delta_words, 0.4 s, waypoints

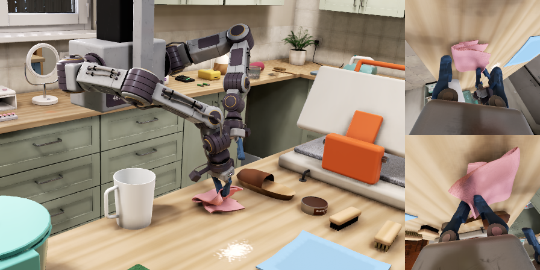R 96 600 1309, 17 96 24, -72 -4 69, 4. L 128 545 1449, 1 89 -46, 60 -38 -70, 72. Base. Camera 671, 2 31 95, 100 -6 0

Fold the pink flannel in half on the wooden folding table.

R left 3 up 18 away 3 tipnear 2 tipright 2 open 1 L right 0 tipaway 0 B500500500
